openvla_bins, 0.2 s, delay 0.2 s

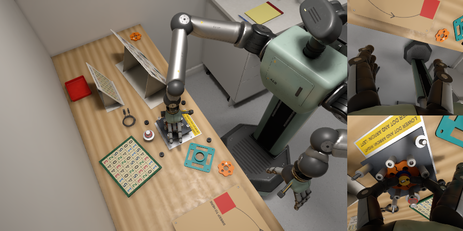R 2 47 1313, 4 51 86, 10 85 -51, 20, tips 0 -21 129, 23 103 129, 0 16 130, -23 100 132. L 403 257 930, 4 51 86, -61 -67 43, 126, tips 0 76 145, 23 -74 147, 0 -74 147, -23 -74 147. Base. Camera 1222, -4 -51 -86

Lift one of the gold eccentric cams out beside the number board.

128 124 121 128 128 128 10 128 128 128 128 128 128 128 128 128 128 129 128 128 128 128 128 128 128 255 128 128 128 128 128 128 128 128 128 128 128 128 128 128 128
